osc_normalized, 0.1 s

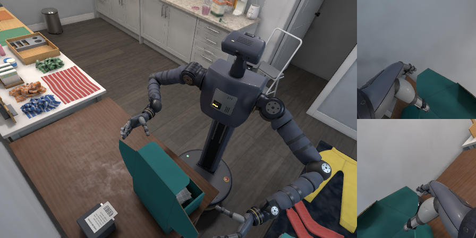R 504 -264 259, 76 65 -9, 65 -76 0, 96, tips 15 -10 124, 21 100 126, 4 104 125, -13 104 121, -28 101 104. L 639 242 258, 34 -93 -9, -94 -35 0, 96, tips 15 10 124, 21 -104 125, 4 -103 125, -12 -104 122, -28 -103 103. Base. Camera 993 201 1057, -63 -32 -71, -55 83 11

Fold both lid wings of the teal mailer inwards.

[0.079, -0.020, 0.011, -0.006, 0.010, 0.005, -1.00, 0.000, 0.000, 0.000, 0.000, 0.000, 0.000, 0.000, 0.000, 0.000, 0.000, 0.000, 0.000, 0.000, 0.000, 0.000, 0.075, -0.025, 0.012, 0.017, 0.008, -0.005, -1.00, 0.000, 0.000, 0.000, 0.000, 0.000, 0.000, 0.000, 0.000, 0.000, 0.000, 0.000, 0.000, 0.000, 0.000, 0.000, 0.000, 0.000, 0.000]
